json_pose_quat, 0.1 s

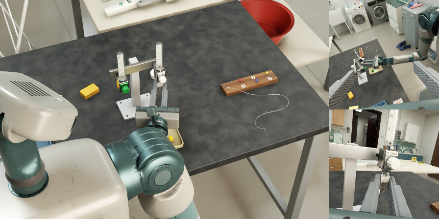R 581 -492 137, 88 -48 0, -48 -88 0, 18. L 469 62 583, -21 -83 -51, -95 31 -11, 128. Camera -565 27 1329, 63 -29 -72, -43 -90 -1
{"right": {"position": [0.581, -0.492, 0.137], "rotation": [0.174, 0.686, -0.176, 0.684], "gripper": 0.018}, "left": {"position": [0.469, 0.062, 0.583], "rotation": [0.370, 0.490, -0.719, 0.326], "gripper": 0.128}}

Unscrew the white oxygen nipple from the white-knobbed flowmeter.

{"right": {"position": [0.578, -0.488, 0.134], "rotation": [0.192, 0.681, -0.194, 0.679], "gripper": 0.000}, "left": {"position": [0.467, 0.062, 0.584], "rotation": [0.369, 0.490, -0.719, 0.327]}}
